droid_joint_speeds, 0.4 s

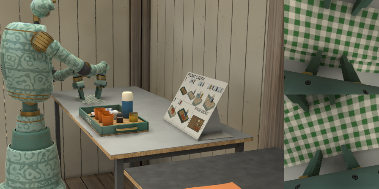R joints 60 -6 -63 55 93 -120 -87, 467 32 18, -21 0 -98, -1 100 0, 46. L joints 32 13 -62 112 69 -135 117, 356 28 18, 20 0 -98, 0 -100 0, 44. Torso joints 340. Base. Camera -322 -2605 556, 39 90 -19, 92 -39 0

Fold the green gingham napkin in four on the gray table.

[0.00, -0.02, 0.00, -0.05, -0.04, 0.04, -0.05, 0.58, 0.00, 0.01, -0.01, -0.03, -0.05, 0.07, -0.05, 0.60, 0.000, 0.000, 0.000, 0.000]
